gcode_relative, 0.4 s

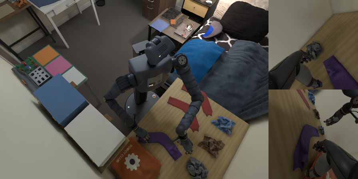R 416 -237 38, 40 -19 -90, 60 79 11, 80, tips 15 0 124, 21 94 125, 4 95 125, -13 94 122, -28 96 107. L 616 12 101, 0 0 -100, -98 -21 0, 80, tips 15 1 125, 21 -94 126, 4 -94 125, -13 -94 122, -28 -94 107. Base. Camera 553 -333 1310, -41 15 -90, 41 91 -3

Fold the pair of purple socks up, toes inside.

T1 G91 G1 X0.4 Y-0.8 Z-1.7 A-0.3 B-0.1 C0.1 S71.2
T1 M100 (thumb) -0.1 4.6 0.0
T1 M100 (index) 0.0 -5.7 0.0
T1 M100 (middle) 0.0 -8.2 0.0
T1 M100 (ring) 0.0 -4.8 0.0
T1 M100 (little) 0.1 -3.8 1.9
T2 G91 G1 X-4.4 Y4.8 Z0.8 A0.0 B0.0 C0.0 S79.8
